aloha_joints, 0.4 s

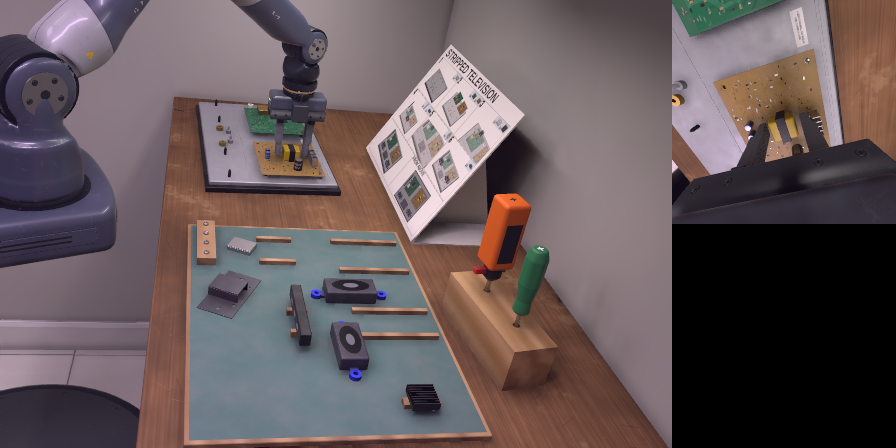R joints -11 53 73 0 53 120, 577 102 52, 0 0 -100, 95 -32 0, 45. Torso joints 523. Base. Camera -112 -1053 635, 51 71 -48, 85 -51 14
[-0.193, 0.929, 1.279, 0.004, 0.932, 2.089, 0.41, 0.523, 0.000, 0.000, 0.000]

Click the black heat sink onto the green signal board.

[-0.193, 0.921, 1.282, 0.004, 0.937, 2.090, 0.41, 0.523, 0.000, 0.000, 0.000]
